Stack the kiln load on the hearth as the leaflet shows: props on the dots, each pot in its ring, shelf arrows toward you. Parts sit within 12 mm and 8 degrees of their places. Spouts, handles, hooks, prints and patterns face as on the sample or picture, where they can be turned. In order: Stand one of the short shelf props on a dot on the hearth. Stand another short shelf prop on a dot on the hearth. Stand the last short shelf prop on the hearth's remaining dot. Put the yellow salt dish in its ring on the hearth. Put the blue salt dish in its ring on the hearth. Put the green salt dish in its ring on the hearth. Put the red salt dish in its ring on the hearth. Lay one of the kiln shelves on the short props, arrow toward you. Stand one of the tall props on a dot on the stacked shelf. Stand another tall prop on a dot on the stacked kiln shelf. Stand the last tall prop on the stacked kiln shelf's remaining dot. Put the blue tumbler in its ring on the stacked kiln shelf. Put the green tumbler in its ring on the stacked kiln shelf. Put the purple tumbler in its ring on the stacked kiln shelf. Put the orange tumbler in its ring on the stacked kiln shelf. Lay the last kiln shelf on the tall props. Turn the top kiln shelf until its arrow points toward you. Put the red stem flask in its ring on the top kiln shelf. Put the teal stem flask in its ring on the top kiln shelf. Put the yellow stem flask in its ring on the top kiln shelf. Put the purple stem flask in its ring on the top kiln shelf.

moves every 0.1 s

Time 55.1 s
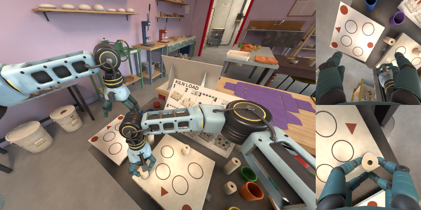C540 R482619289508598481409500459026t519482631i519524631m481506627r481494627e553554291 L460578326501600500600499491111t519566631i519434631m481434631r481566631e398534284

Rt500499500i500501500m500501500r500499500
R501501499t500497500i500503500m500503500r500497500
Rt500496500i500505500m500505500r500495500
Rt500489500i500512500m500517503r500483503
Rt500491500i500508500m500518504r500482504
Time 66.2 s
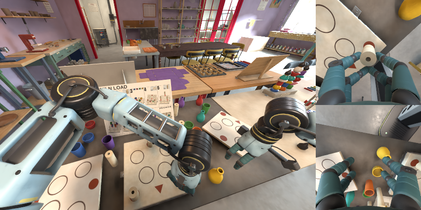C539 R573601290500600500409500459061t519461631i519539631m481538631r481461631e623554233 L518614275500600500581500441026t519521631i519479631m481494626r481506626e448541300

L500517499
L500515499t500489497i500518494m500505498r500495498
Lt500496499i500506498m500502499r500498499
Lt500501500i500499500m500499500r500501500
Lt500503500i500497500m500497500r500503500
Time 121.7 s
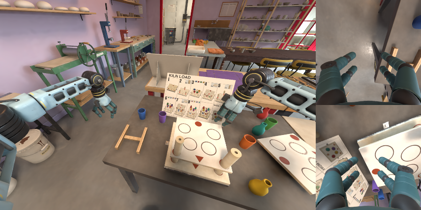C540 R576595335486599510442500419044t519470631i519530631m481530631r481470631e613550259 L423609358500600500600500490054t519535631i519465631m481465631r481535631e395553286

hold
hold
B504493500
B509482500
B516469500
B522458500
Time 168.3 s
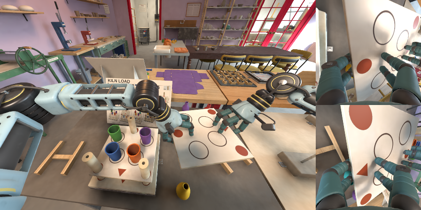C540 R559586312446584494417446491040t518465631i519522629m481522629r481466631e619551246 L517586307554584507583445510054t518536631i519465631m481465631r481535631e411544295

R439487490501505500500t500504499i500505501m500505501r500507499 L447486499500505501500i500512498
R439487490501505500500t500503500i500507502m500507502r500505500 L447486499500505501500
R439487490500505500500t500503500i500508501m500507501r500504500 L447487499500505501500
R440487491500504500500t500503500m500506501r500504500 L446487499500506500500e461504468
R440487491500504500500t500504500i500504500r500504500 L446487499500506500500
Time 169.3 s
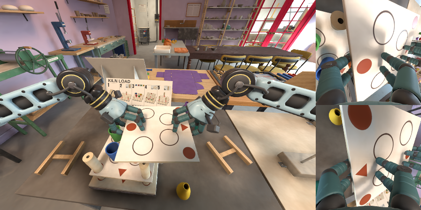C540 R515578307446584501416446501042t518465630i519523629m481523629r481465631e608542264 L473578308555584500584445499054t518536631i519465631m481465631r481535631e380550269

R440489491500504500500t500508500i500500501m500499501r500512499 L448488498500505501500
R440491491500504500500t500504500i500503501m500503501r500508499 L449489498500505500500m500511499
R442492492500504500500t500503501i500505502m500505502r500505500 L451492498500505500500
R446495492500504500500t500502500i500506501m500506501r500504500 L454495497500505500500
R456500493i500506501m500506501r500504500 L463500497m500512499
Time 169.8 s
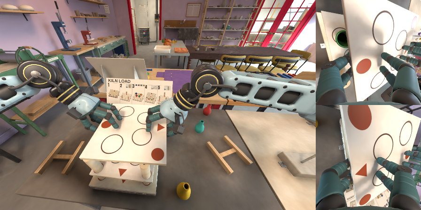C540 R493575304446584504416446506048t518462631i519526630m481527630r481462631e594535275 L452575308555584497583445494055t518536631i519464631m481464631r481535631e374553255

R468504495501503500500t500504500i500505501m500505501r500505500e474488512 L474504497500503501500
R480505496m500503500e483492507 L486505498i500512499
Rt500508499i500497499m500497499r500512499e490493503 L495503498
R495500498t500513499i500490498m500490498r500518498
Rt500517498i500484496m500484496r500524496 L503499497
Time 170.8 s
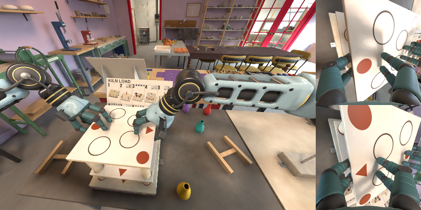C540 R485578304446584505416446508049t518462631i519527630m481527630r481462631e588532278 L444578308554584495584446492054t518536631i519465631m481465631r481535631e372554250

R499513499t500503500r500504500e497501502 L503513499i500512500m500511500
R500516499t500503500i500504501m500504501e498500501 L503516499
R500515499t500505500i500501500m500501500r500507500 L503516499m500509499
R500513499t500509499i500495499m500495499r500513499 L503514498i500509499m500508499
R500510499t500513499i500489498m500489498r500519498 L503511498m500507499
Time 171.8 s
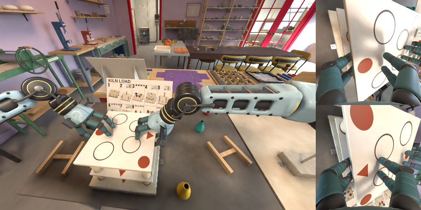C540 R486587304446584506416446508056t518459631i519531630m481531630r481459631e589534278 L443587309554584495583445491059t518540631i519465631m481465631r481540631e372555249

R511500498t500499500i500510500m500510500r500498500 L491499500m500498500
R514497498i500508500m500508500r500502500 L488497500i500497500m500496500
R514493498 L487492500i500495500m500496500
R513488498 L489487500
R509481498 L493480500
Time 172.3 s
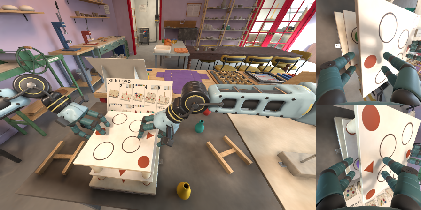C540 R491585303446584506416446508065t518459631i519540631m481539630r481460631e593534276 L438584309554584495583445491063t518540631i519461631m481461631r481540631e371555247

R507476499 L498475499500499501500
R510475503500496500500 L509472497500496501500
R518478508500491499500 L521471495500491501500
R528483515500485498500 L538475492500486502500
R537487521500480498500t500495500i500506500m500506500r500495500 L553481490500481502500t500503500i500496500m500496500r500504500
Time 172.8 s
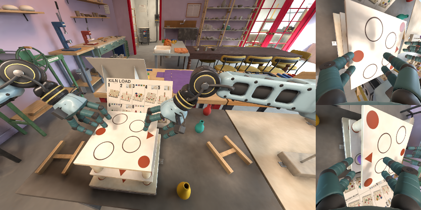C539 R496577306447585502415447502065t518459631i519540631m481540630r481460631e596534274 L443575308553585499585447498063t518540631i519461631m481460631r481540631e372554250

R542490523500478497500 L562487488500478503500e509489526
R544493524500476497500 L565492487500476502500
R543495523500476497500 L565495487500476502500
R542495523501476497500 L565497486500476502500
R541496523501476497500r500499500 L565499487500476502500
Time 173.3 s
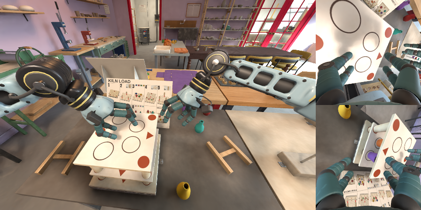C540 R512574315452586485417449475075t518454631i519545631m481545630r481455631e597539275 L467572304547587515583451525070t518543631i519457631m481457631r481543631e377549263

R541496523501476497500 L565499487499476502500e541471554
R542497523501476497500 L564500487499475501500e550466552
R542497523502476497500m500500501 L565500487499475501500
R542497523502476497500 L566500487500475501500
R542497523502476497500 L567500487500476502500
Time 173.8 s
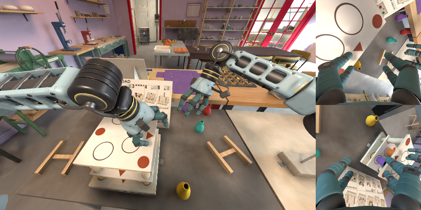C540 R531573325463588471431453446075t518454631i519546631m481545631r481455631e593541278 L495572299536589529570454555070t518543631i519457631m481457631r481543631e397535284

R542497524502477497500 L566500487499477501500
R541497523502478497500 L564500488499478501500
R535498519502482498500 L554500489499482501500
R526498514502486498500e482493507 L541500491500486500500e554482504
R516499508 L525500494500492500500e532489500
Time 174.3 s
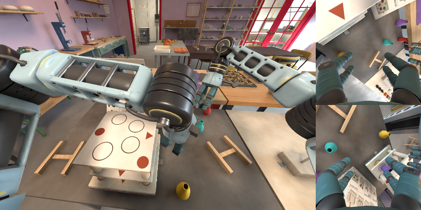C540 R545572333473589464446455428075t518454631i519546631m481545631r481455631e585540282 L517572295525590535554457572070t518543631i519457631m481457631r481544631e427524292

hold
hold
hold
hold
hold
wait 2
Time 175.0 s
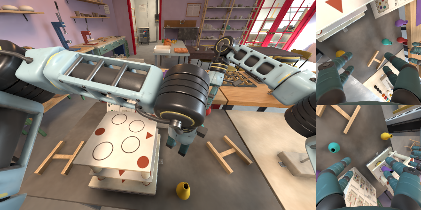C540 R547572334474590465447456427075t518454631i519546631m481545631r481455631e584539282 L519572295525590536553456573070t518543631i519457631m481457631r481544631e431522292

R500500499
hold
hold
R499500499500499500500
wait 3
R500499498 B499501503
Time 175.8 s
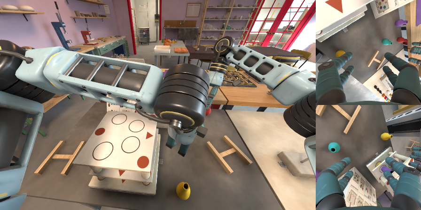C540 R547572334475590464448456427075t518454631i519546631m481545631r481455631e583539282 L519572295525590536553456573070t518543631i519457631m481457631r481544631e431522292

B498503514
B495505529
B493507544
B490510556
B489512566
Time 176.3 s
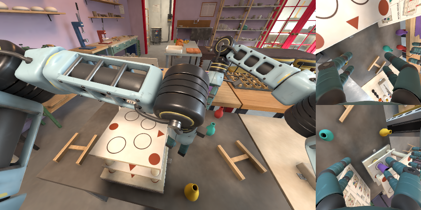C540 R547572334474590464448456427075t518454631i519546631m481545631r481455631e581539283 L519572295525590536553457573070t518543631i519457631m481457631r481544631e428522290

B487513573
B487513576
B487513576
B487513572
B488512566
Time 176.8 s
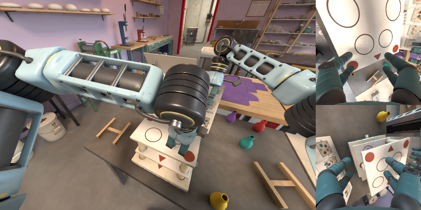C540 R547572334475590464448456427075t518454631i519546631m481545631r481455631e584539282 L519572295525590536553456573070t518543631i519457631m481457631r481544631e431522292

B490510556
B493508543
B496505528
B498502513
hold
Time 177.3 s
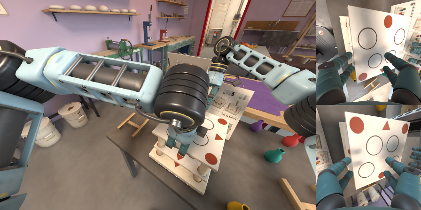C540 R547572334475590464448456427075t518454631i519546631m481545631r481455631e584539282 L519572295525590536553456573070t518543631i519457631m481457631r481544631e432522292

hold
hold
hold
hold
R501510498 L498510501
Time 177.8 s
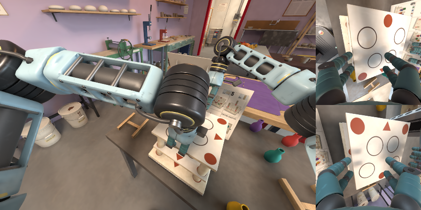C540 R547572334475590464448456427075t518454631i519546631m481545631r481455631e584539282 L519572295525590536553456573070t518543631i519457631m481457631r481544631e431522292

R503521498 L498521502
R503531498 L498531503
R501533498t500502501i500498501r500501500 L498534502
R499530496t500505501i500492501m500495500r500506500 L499530502
R497523495t500502500i500498500m500498499r500502500 L501523502
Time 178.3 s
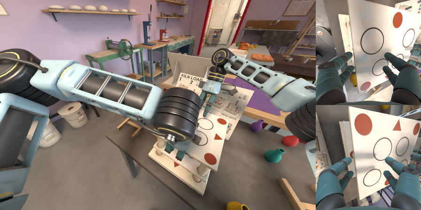C540 R548582334475590464448456427071t518456631i519543631m481545631r481456631e587543282 L518582296525590536553456573070t518543631i519457631m481457631r481544631e431526294

R495515492t500504500i500494500m500495500r500506500 L503515504
R494508490t500499500i500502500m500501500r500499500 L505508507
R493503489 L506504508
R493499490 L506500509
R494495492 L504495506
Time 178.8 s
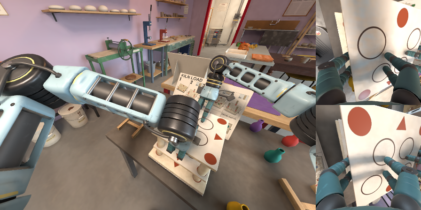C540 R546587331475590465448457427070t518457631i519542631m481543631r481457631e590545280 L521587299525590535553457573070t518543631i519456631m481456631r481544631e433528296

R496490494 L502489504
R499484494500504500500 L499484504500504500500
R501480492500508500500t500504500i500495500m500495500r500507501 L496480504500508500500i500506500m500505500
R504481490500513500500t500511500i500486499m500486499r500518500 L493482506500513500500i500508500m500507500
R506485488500517500500t500518499i500477497m500477497r500528498 L491485508500517499500i500510501m500508500
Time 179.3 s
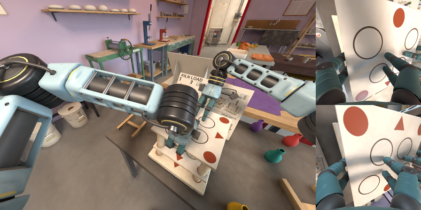C540 R546582328472590466443456431069t518453631i519538631m481539631r481453631e593543278 L520582300527590534558457569077t518543631i519449630m481450631r481544631e430528295

R507489486500521500500t500519499i500478496m500477496r500530497 L490489511500521499500i500512501m500510500
R507490485501523500500t500511500i500492499m500492499r500519499 L490490513500523499500i500514501m500512500
R506491483501524500500t500505500i500501501m500503501r500511500 L491490514500524500500i500517501m500515501
R505492482501524499500t500502500i500505501m500508501r500506500 L492490515500525500500i500518501m500516501
R504492481501524499500t500500501i500508501m500510501r500504500 L493490515500525500500i500520501m500517501
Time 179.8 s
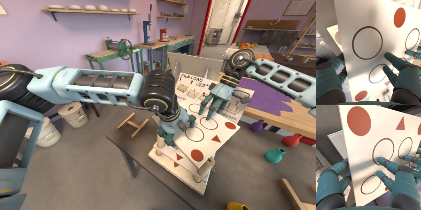C540 R550579324463590476425456452054t518458631i519529630m481529630r481458631e603543269 L516579305536590524576457549077t518543631i519449630m481450630r481543631e420533295

R503492481501524499500t500500501i500509501m500508501r500503500 L494490516500525499500i500520500m500518500
R501491481501524500500t500501500i500508501m500506501r500504500 L495491515500525499500i500520500m500517500
R500491481500525500500t500503500m500505500r500505500 L496491516500525499500m500516500
R499490481500525500500t500504500i500504500m500504500r500506500 L497491516500525500500i500517500
R498491481500525500500t500508501i500498500m500499500r500512501 L498491516500525500500e505508504
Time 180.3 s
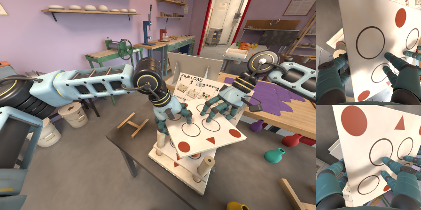C540 R552577318457590490412456480072t518450631i519539631m481539631r481450630e612543258 L514577311542590510588457521070t518543631i519457631m481458631r481544631e416539296

R497491481500524500500t500512500i500492499m500492499r500518500 L499491516500525500500e507507504
R495491480501524500500t500517500i500485498m500485498r500525499e512498475 L501492515500526499500m500511500e511508506
R494492481501525500500e511498476 L502493515500526499500m500510500e514508506
R492493481501525500500t500510501i500497500m500497500r500516500 L503494514500526499500i500513499
R491497482500525500500t500506501i500503501m500505501r500511501 L505495513500525499500m500510500
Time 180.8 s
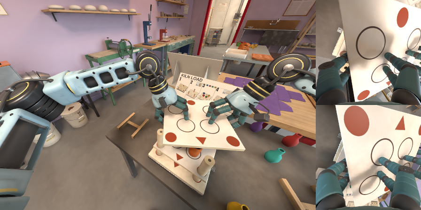C540 R552575312456590504410456507059t518455631i519530630m481529630r481455630e618543247 L513575318543590496590457493069t518543631i519457631m481458631r481543631e419542297

R490499482500524500500t500504501i500506501m500508502r500508501 L507497513500525499500
R489501483500523500500t500503501i500507501m500509501r500506501 L508500512500524500500i500514500
R489501485500522500500t500503500i500506500m500507500r500506500 L508501511501523500500m500510500
R490501487501520500500i500505500m500505500r500506500 L508501508501520500500
R491501489501517499500t500506500i500501500m500501500r500509500 L507501506501517499500i500513500
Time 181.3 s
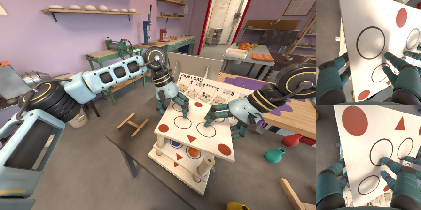C540 R549576305460590518419456538071t518451631i519538631m481538631r481450631e621545240 L515576324539590481582457462069t518543631i519458631m481458631r481544631e428545300

R491500492501513499500t500511501i500494500m500494500r500516501e499486493 L506501504500514499500m500509500
R490500493500510499500t500514500i500488499m500488499r500522500e496471491 L505500502500512499500m500508500
R491499495500508500500e490453485 L505499501500510500500
R495498497500507500500t500510500i500497499m500497499r500516500e489453483 Li500512499
Rt500506500i500502500m500504500r500512500e491466487 L504498496501505500500
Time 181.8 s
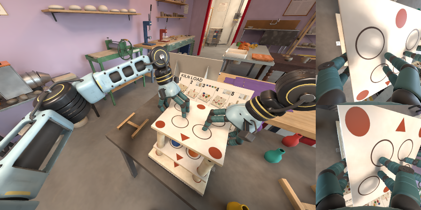C540 R546577302463590524425456549061t518455631i519532631m481530631r481453631e620536234 L516577327536590475575456450071t518543631i519455631m481455631r481544631e434546301

Rt500504500i500504500m500506500r500509500
Rt500503501i500506501m500507501r500507501 Li500515500
R498497501i500506501m500506501r500506501
Rt500504500i500505500m500505500r500506500 Lm500510499
R498498500t500504500i500504500m500504500r500506500 L501497496
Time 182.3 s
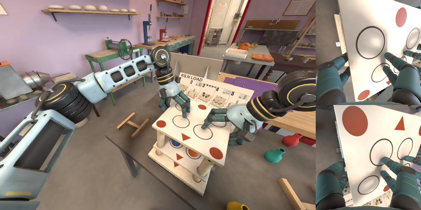C540 R547577302464590525426456551071t518451631i519538631m481538631r481450631e618532232 L517577327535590475574457448070t518543631i519457631m481458631r481544631e434546301

R498502499t500509501i500497500m500498500r500513501 L501502496
R499507499t500513500i500491499m500491499r500519500 L500507496m500507499
R499512499501501499500t500515501i500487499m500487499r500523500 L500513496m500506500
R499515499t500512500i500491499m500491499r500519500 L500515496m500506500
R498515499t500506500i500499500m500499500r500512500 L501515496i500512499
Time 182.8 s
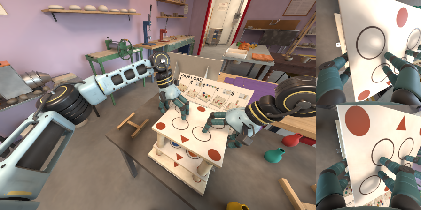C540 R548581302464590525426456552059t518457631i519532631m481530631r481456631e619534232 L516581327535590475574457448069t518543631i519457631m481458631r481544631e433548301

R498513499t500503500i500503500m500505500r500507500e499497503 L501512496m500506500
R498510500t500502500i500505500m500508501r500505500e498494503 L501509496
R499507500t500501500i500503500m500505500r500503500e498494503 L500506496t500505500i500506500m500501501r500505500
R500504499i500499500m500498500r500502500 L499504497i500505501m500499501
R501502498t500501500i500498500r500501500 L497502499i500504501m500498501
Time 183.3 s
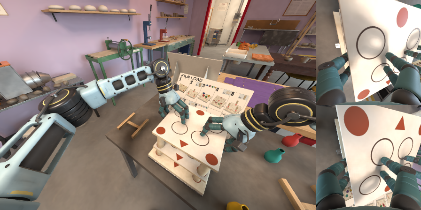C540 R548587302464590526427456552065t518454631i519535631m481535631r481454631e620535232 L517586327535590475574457448074t518547631i519456631m481456631r481547631e432551301

R503501497t500498500i500501500m500499500r500498500 L496501501i500504501
R505501497t500496500i500505500m500504500r500496500e503509498 L494501503i500503500m500498500
R507500496t500493500i500514500m500515500r500493500e505514496 L493500505i500500501m500497499
R508498496t500498500m500515500r500498500e505516496 L493497506i500497500m500497499
R509492495t500501500m500511500r500501500e505517495 L492492506i500494499
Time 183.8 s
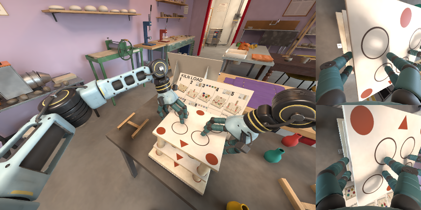C540 R550587301464590526426456551079t518449631i519544631m481544631r481449631e621539231 L515587329535590475574457448074t518548631i519458632m481453631r481548631e432551302

R508487494e504514495 L492486505i500494499m500498500
R505480495e502508498 L493479503m500499500
R504477497e501503500 L495473498500499500500
R511479500499499499500e501504501 L495470488501497502500
R522484502499497497500e502509499 L494471474503494504500i500499500
